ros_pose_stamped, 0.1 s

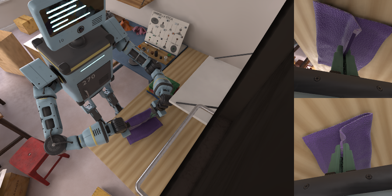R 408 -83 856, -16 27 -95, -91 33 24, 3. L 471 108 855, -33 -29 -90, 92 -32 -24, 3. Base. Camera 835 -320 1854, -40 42 -81, 76 64 -4
right_pose: {position: {x: 0.4081, y: -0.0827, z: 0.8564}, orientation: {x: -0.559, y: 0.814, z: 0.159, w: 0.012}}
right_gripper: {position: 0.0034}
left_pose: {position: {x: 0.4705, y: 0.1076, z: 0.8555}, orientation: {x: 0.779, y: 0.585, z: -0.227, w: 0.016}}
left_gripper: {position: 0.0028}
base: {forward: 0.0000, left: 0.0000, turn_left: 0.000}

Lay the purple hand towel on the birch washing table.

right_pose: {position: {x: 0.4101, y: -0.0834, z: 0.8544}, orientation: {x: -0.558, y: 0.814, z: 0.161, w: 0.009}}
right_gripper: {position: 0.0051}
left_pose: {position: {x: 0.4737, y: 0.1068, z: 0.8529}, orientation: {x: 0.777, y: 0.586, z: -0.232, w: 0.009}}
left_gripper: {position: 0.0000}
base: {forward: 0.0000, left: 0.0001, turn_left: 0.000}
